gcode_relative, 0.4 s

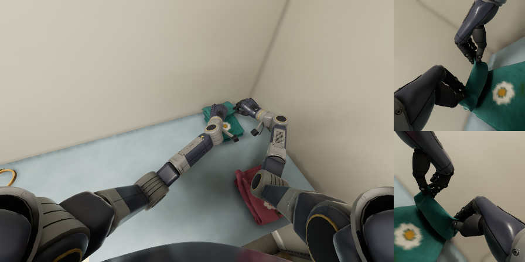R 666 -222 137, 58 33 -75, 53 55 65, 0, tips 22 42 124, 23 57 128, 6 42 123, -12 47 122, -28 49 109. L 628 -115 138, 60 8 -79, -73 45 -51, 1, tips 17 -37 125, 23 -54 127, 4 -52 127, -13 -47 122, -27 -49 110. Base. Head 0 55. Camera 106 -1 731, 57 0 -82, 0 -100 0

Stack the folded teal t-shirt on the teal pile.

T1 G91 G1 X-31.5 Y-11.2 Z-26.1 A-2.5 B5.7 C-0.1 S0.0
T2 G91 G1 X-30.5 Y-11.4 Z-25.8 A-2.3 B5.6 C0.0 S0.0
